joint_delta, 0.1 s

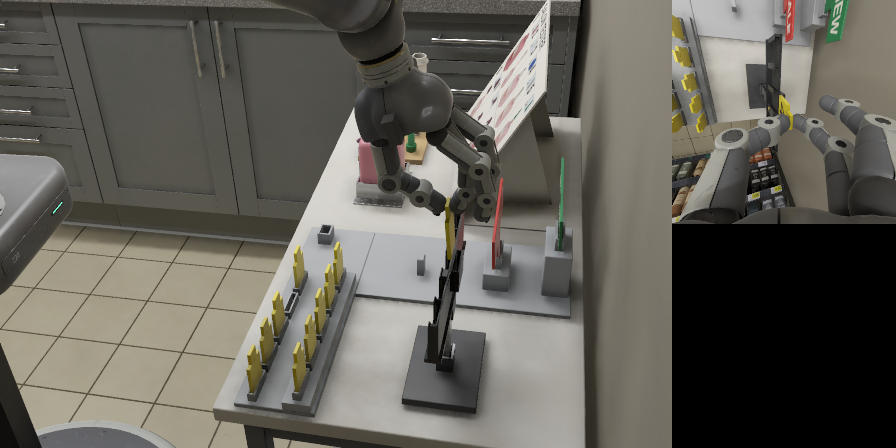R joints 17 30 24 82 -30 61 -5, 747 7 284, 32 3 -95, 95 -5 32, 0, tips 0 -4 172, 30 54 178, 0 20 180, -30 54 178. Torso joints 737. Base. Camera 814 -834 835, -19 80 -57, 98 19 -6

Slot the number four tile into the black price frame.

R487530492445481579471501t500501500i500501500m500493498r500500500 B500500500
